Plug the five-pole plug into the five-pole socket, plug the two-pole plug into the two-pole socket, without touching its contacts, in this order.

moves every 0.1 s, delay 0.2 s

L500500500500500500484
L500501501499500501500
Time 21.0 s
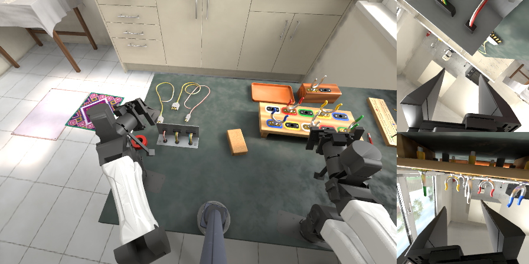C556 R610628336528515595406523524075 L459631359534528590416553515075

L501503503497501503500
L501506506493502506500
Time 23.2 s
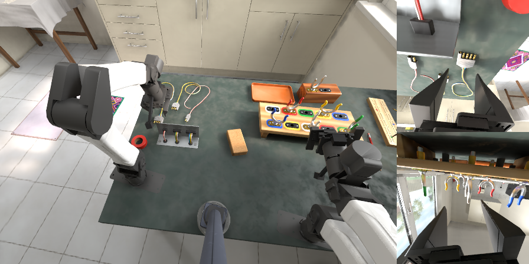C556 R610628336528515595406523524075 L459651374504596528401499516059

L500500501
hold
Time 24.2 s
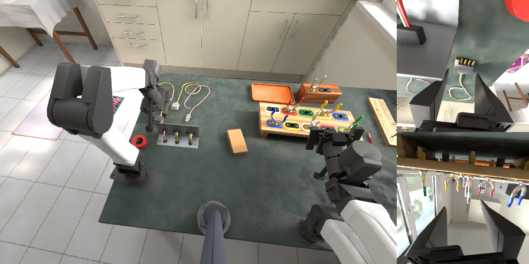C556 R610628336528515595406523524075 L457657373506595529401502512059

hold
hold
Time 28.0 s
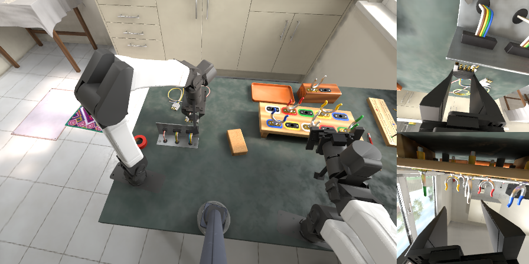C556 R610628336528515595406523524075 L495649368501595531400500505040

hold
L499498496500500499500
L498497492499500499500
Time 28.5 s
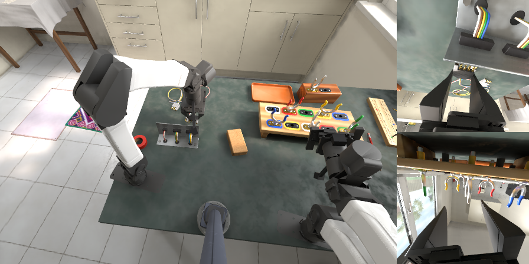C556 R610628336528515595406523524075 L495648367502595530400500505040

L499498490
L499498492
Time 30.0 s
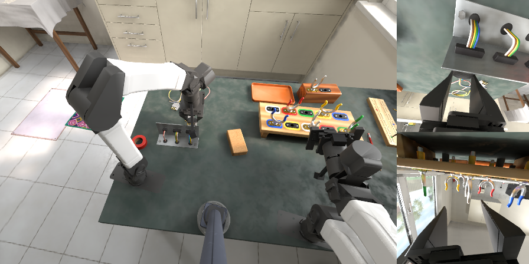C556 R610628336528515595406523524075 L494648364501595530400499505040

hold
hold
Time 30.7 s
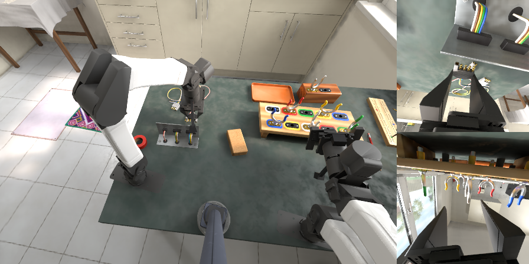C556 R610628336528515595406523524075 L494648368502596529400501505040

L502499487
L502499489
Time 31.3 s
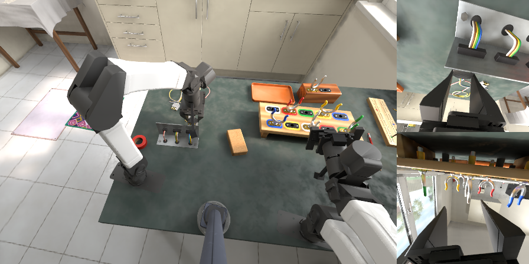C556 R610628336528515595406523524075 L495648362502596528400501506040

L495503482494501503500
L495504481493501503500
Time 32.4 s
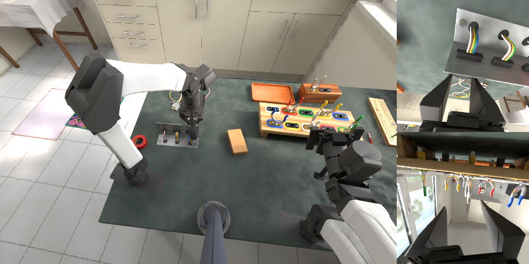C556 R610628336528515595406523524075 L494648359501596527400499506040

L454498377446513519500
L454498377446502519500
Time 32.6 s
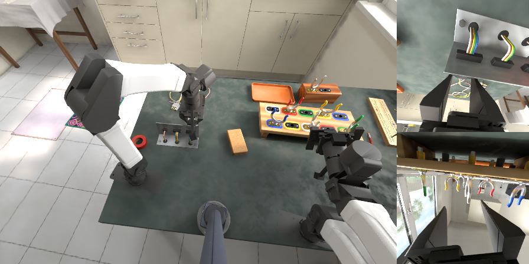C556 R610628336528515595406523524075 L493648359500596527400498507040

L454497378447493518500
L455497377446502518500
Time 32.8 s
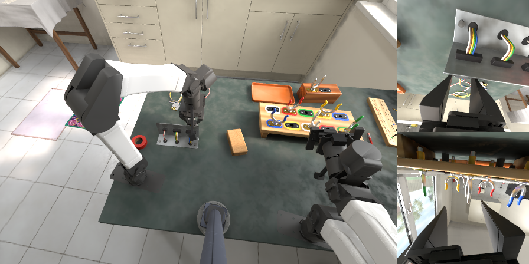C556 R610628336528515595406523524075 L493648359500596527400498509040

L456497377444516518500
L455497378444507518500
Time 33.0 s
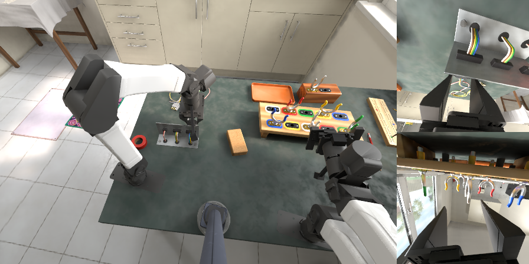C556 R610628336528515595406523524075 L493648359499596528400498504040

L455497379445494518500
L455497379444502518500
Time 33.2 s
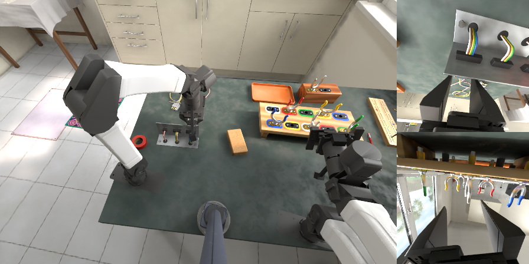C556 R610628336528515595406523524075 L493648359499596528400497508040

L455497378443514517500
L455496379444506517500
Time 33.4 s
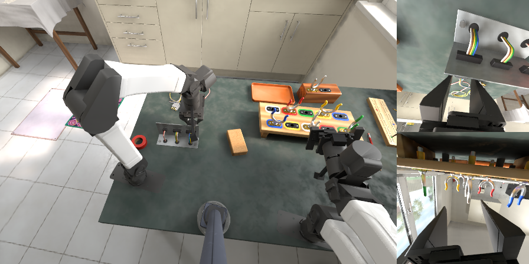C556 R610628336528515595406523524075 L493648359498596528400497503040

L454496380446494517500
L455496380445502518500
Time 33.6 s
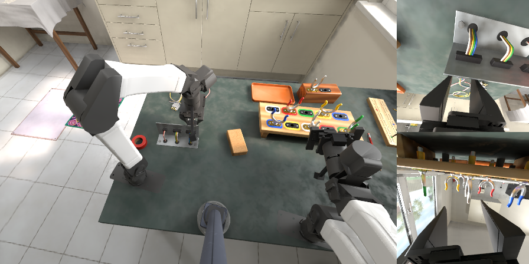C556 R610628336528515595406523524075 L493648359500596528400497508040

L455496380444514518500
L455496380445506517500
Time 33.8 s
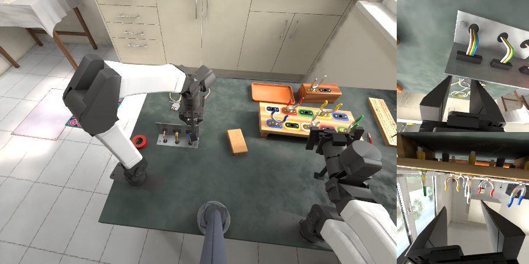C556 R610628336528515595406523524075 L493648359499596528400498504040

L454496381446495517500
L454496381445502518500
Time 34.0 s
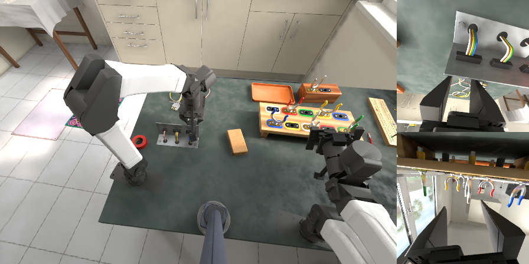C556 R610628336528515595406523524075 L493648358499596527400497507040

L455496381444514518500
L455496381445506517500
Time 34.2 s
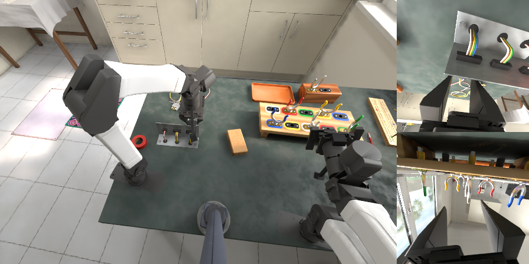C556 R610628336528515595406523524075 L493648359499596528400498504040

L454496381446494517500
L455496381446502518500
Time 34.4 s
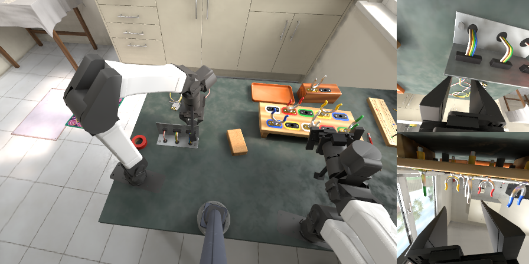C556 R610628336528515595406523524075 L493648358499596527400497508040

L455496381445514518500
L455496382445505517500
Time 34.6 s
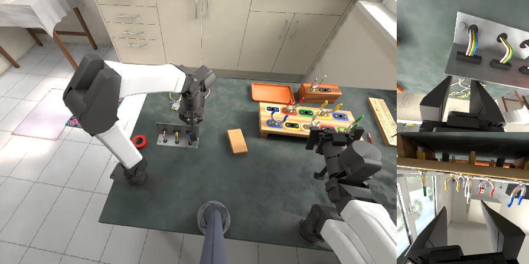C556 R610628336528515595406523524075 L493648358499596527400498505040

L454496383446494517500
L454496382446500518500
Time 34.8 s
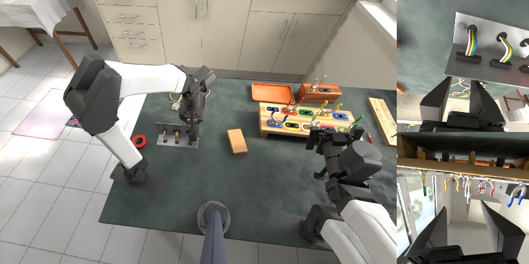C556 R610628336527515595406523524075 L493648358499596527400497508040

L455496382445510517500
L455496382445505517500
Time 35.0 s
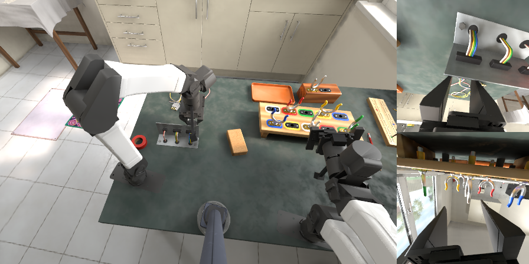C556 R610628336528515595406523524075 L493648358499596527400498505040

L455496383447497517500
L457498389450498516500
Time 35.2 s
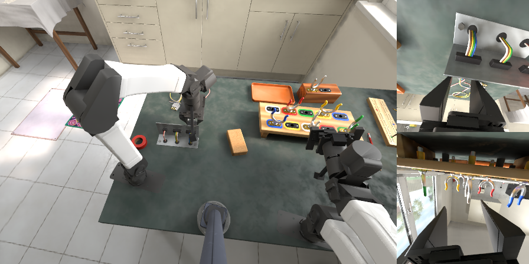C556 R610628336528515595406523524075 L493648358500596527400497508040

L461500397453504515500
L466502410459505513500
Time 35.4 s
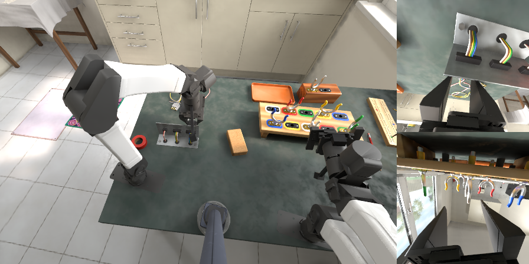C556 R610628336528515595406523524075 L493648358499596527400498505040

L472503425466505510500
L477504439472504508500
L482504454479504506500
L488503469486503504500
L492502483492502501500
L497500494497501500500
L501498502501501499500
L506494511505500497500
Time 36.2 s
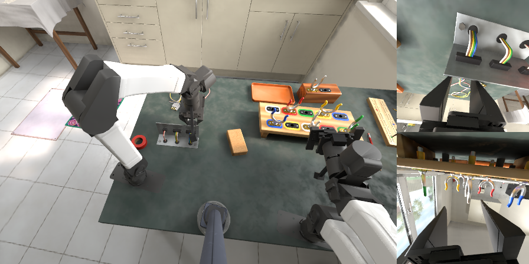C556 R610628336528515595406523524075 L494648359501596529400500504040

L509492516508500496500
L505496508504501498500
L501500499499502499500
L500500497
L500500497499502500500
L499500498499501500500
hold
L500500497499501500517
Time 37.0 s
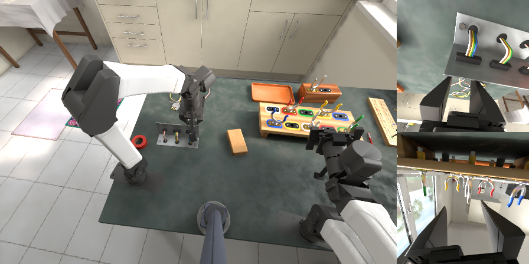C556 R610628336528515595406523524075 L494648359502596529400500505040

hold
hold
hold
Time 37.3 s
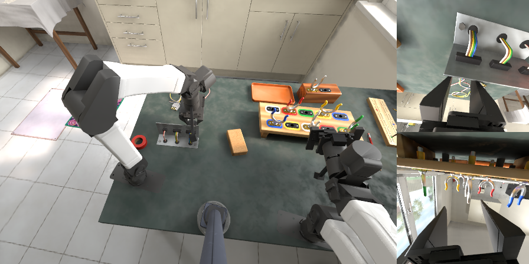C556 R610628336528515595406523524075 L494648359502596529400500505044

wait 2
L500493500
L501486505498501499500
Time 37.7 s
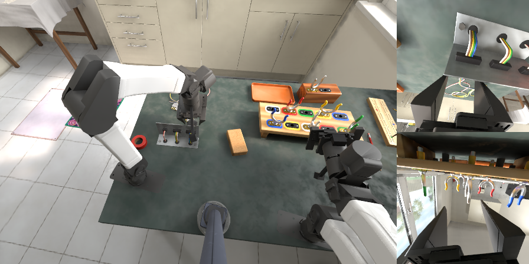C556 R610628336528515595406523524075 L494648359501596529400500505057

L501484516497504499500
L498488528494507500500
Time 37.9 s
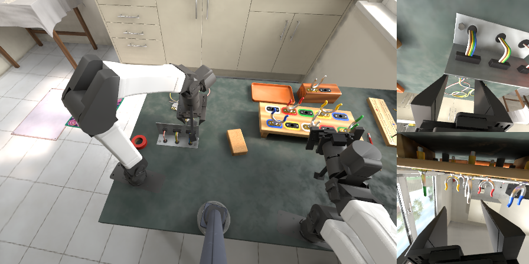C556 R610628336528515595406523524075 L494646359501596529400500505057

L494500535491511501500
L491510536490513500478
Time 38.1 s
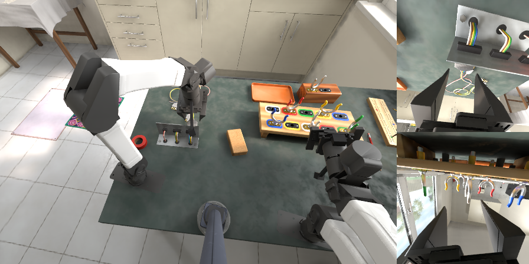C556 R610628336528515595406523524075 L494643363503596527400501508057

L490515527490513500500
L490514518491511500500
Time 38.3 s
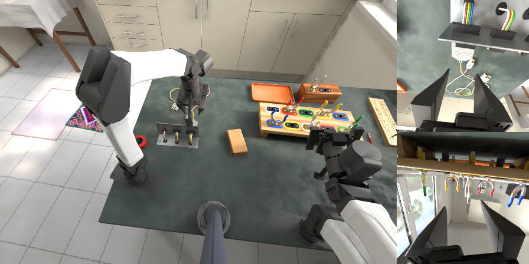C556 R610628336528515595406523524075 L493644372505598518402501518047

L493509510494508500500
L496505505
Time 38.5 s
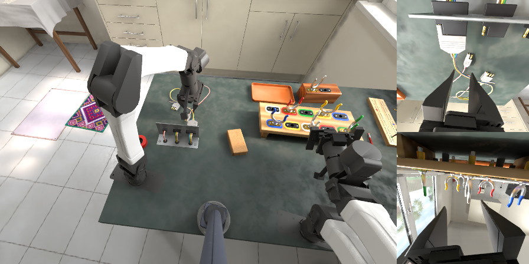C556 R610628336528515595406523524075 L491646375505599513403502524035

L498502503500502501500
L498502503500501501500
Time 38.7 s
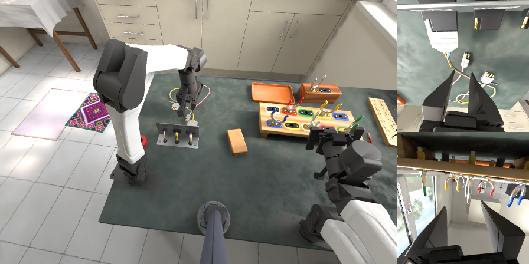C556 R610628336528515595406523524075 L490648376506599509404504529035

hold
hold
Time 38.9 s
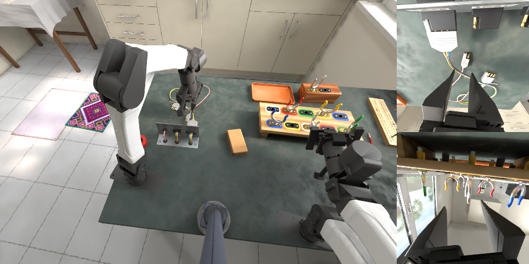C556 R610628336528515595406523524075 L490648376506599509405503530035

hold
L500495495502498501500
L502489488503496501524
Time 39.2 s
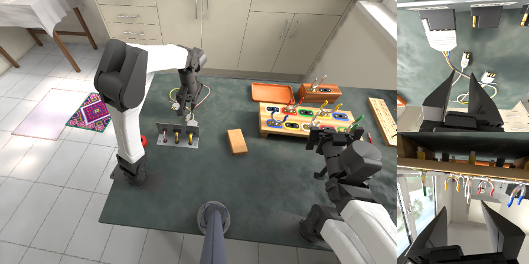C556 R610628336528515595406523524075 L490648377506599509405504530035

L505484479506493500500
L509484473509490499500
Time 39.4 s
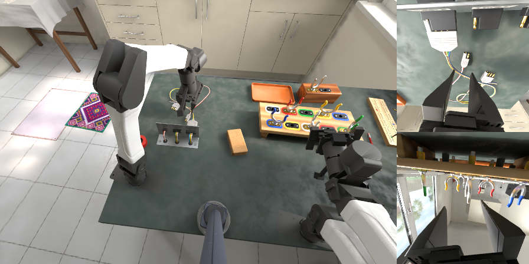C556 R610628336528515595406523524075 L490647375506599510404503528035

L510487467510487499500
L509493468509487500500
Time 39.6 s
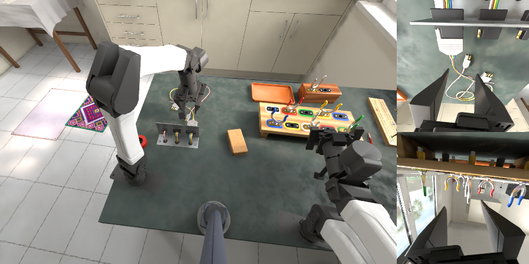C556 R610628336528515595406523524075 L491644371506599515403502523059

L506504474507489500500
L502514483505493500500
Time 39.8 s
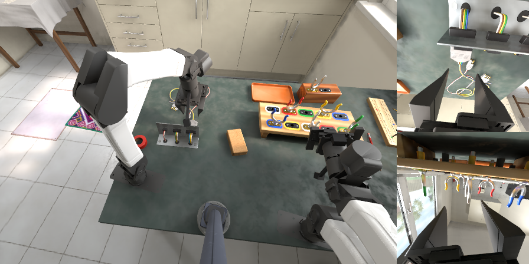C556 R610628336528515595406523524075 L494641365505597522401502515059

L500517490502496501500
L499514495
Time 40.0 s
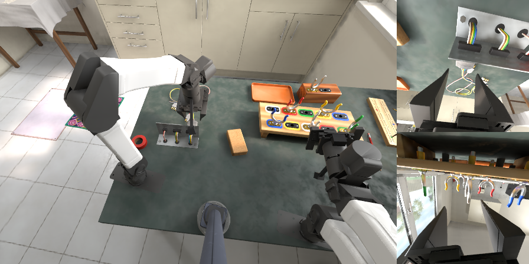C556 R610628336528515595406523524075 L495643360504596527400501508059

L500508499
hold
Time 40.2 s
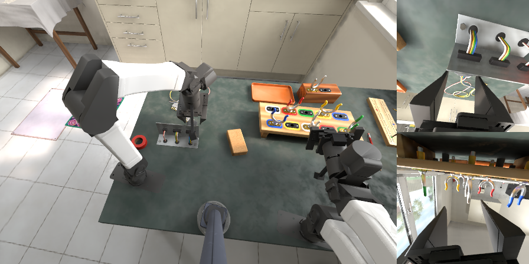C556 R610628336528515595406523524075 L495646359502596528400500506059

L500502500500500501500
L499501499500500501460
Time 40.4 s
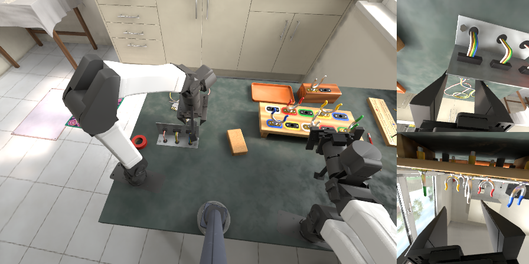C556 R610628336528515595406523524075 L495647359502596528400501506059

L499501499500500501460
L500501500500500500460
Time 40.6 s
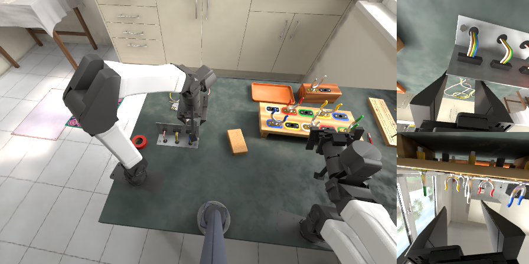C556 R610628336528515595406523524075 L495647359502596528400500506049

L502500500500500499490
L503500500500500499490
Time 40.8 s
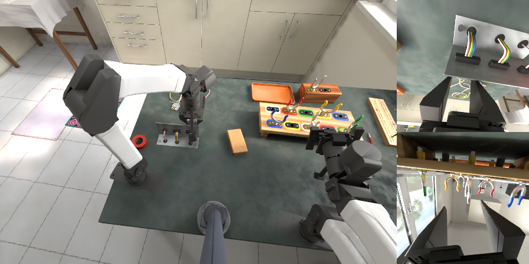C556 R610628336528515595406523524075 L494648359501596528400499506040

L502501500500500499490
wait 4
L500501492496501501500
L497502483492502502500
L493504476488502504500
L490505468484503505500
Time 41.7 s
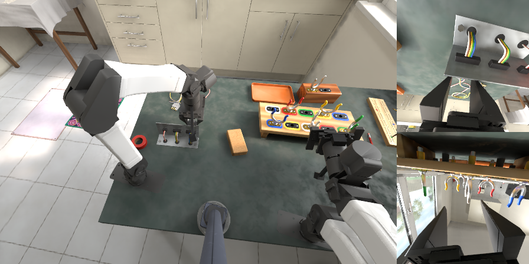C556 R610628336528515595406523524075 L494648358501596527400499506040

L486505456479503506500
L481505444474504508500
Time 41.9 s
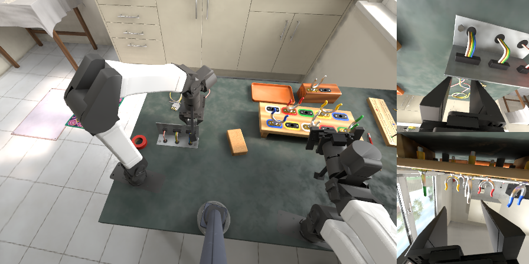C556 R610628336528515595406523524075 L494648358500597526400498507040

L476504431468504510500
L471502419462504512500
L465500407457504514500
L460498397451505516500
L457496390447510517500
L456494384445513517500
